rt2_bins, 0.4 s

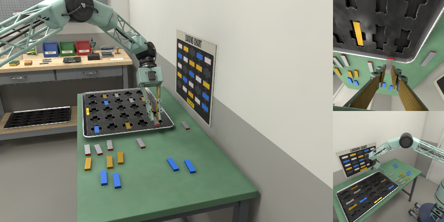R 833 420 86, 0 -57 -82, 100 2 -2, 21. Base. Camera 534 -811 651, 26 88 -39, 96 -28 0

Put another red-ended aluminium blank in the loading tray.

0 147 182 117 128 128 123 240 128 128 128
